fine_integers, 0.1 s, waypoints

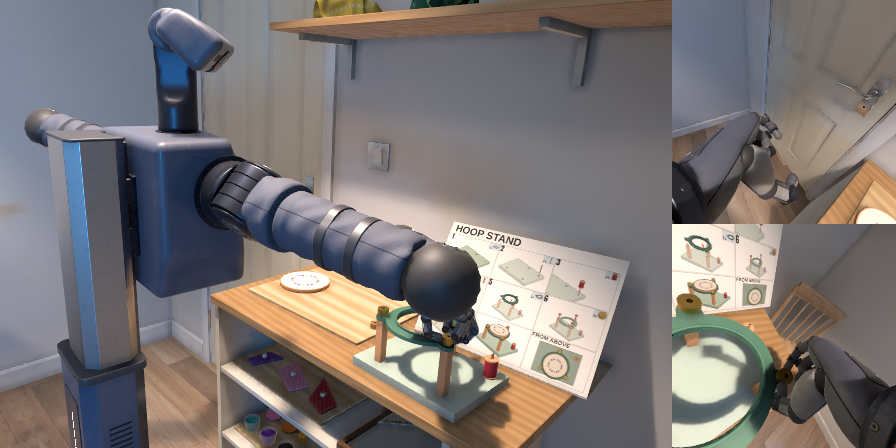R 401 -383 131, 0 1 -100, 60 -80 0, 9, tips 17 29 106, 18 63 108, 7 44 63, -10 42 56, -22 41 51. L 379 491 212, 68 -18 -71, -26 -97 0, 39, tips 15 -10 115, 15 -84 116, 6 -43 74, -10 -40 66, -21 -39 60. Base. Camera -348 -893 600, 64 72 -26, 76 -65 4
40098,-38327,13055,-29731,-9985,-93,926,1712,2946,10642,1788,6316,10801,668,4428,6294,-1035,4202,5627,-2173,4134,5119,37887,49080,21213,27915,-3629,11562,3890,1494,-971,11511,1452,-8412,11583,621,-4310,7417,-976,-4033,6596,-2111,-3885,5960,0,0,0

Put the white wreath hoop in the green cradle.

40188,-38423,13031,-30195,-8665,17,0,1824,3795,10232,1968,5295,10286,668,4430,6285,-963,4151,5638,-2094,4049,5191,37852,49051,21217,27883,-3696,11597,3828,1487,-964,11510,1456,-8408,11588,622,-4311,7427,-984,-4084,6541,-2089,-3919,5963,0,-1,0
